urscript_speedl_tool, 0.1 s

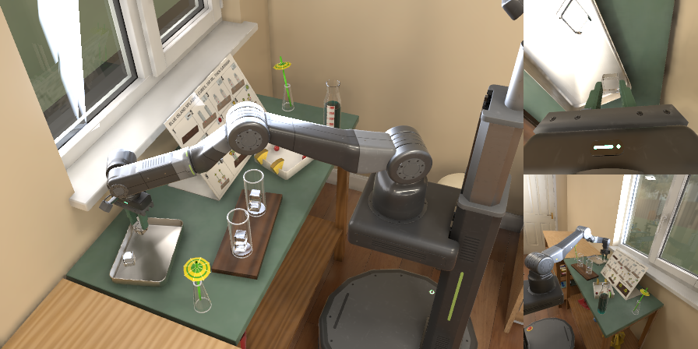R -432 1174 1111, 0 100 0, -87 0 49, 30. Base. Camera 1220, -4 67 74, 100 6 0

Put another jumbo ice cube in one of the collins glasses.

speedl(in_tool([-0.017, -0.044, -0.097, 0.00, 0.00, 0.00]), a=5)
rq_move(191)
set_base([0.000, 0.000, 0.00])
